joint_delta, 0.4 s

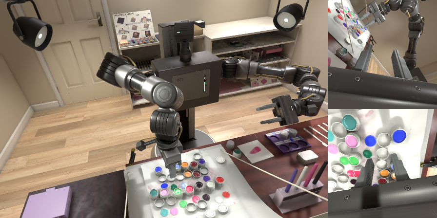R joints 131 21 -131 83 -70 39 51, 588 -260 54, 2 0 -100, -100 -8 -2, 37. L joints 87 53 -81 103 -7 42 134, 538 124 151, -3 -100 0, -71 2 71, 41. Torso joints 402. Base. Camera 1029 -355 623, -81 17 -57, 26 96 -8

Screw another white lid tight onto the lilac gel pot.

R472513503526526463527500 L501500501500500500501500 B500500500
